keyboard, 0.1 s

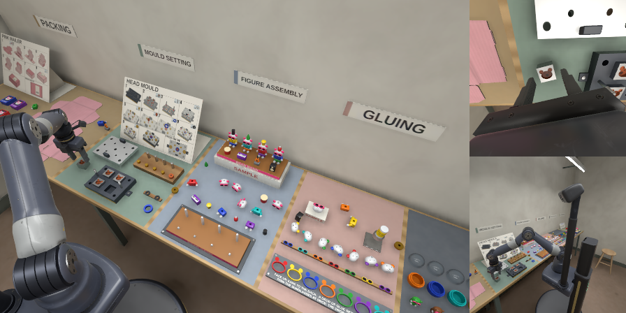R -682 880 788, 1 100 0, 98 -1 -21, 54. Base. Camera 1736, 0 74 67, 100 0 0

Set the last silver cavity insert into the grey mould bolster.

> a1 f1
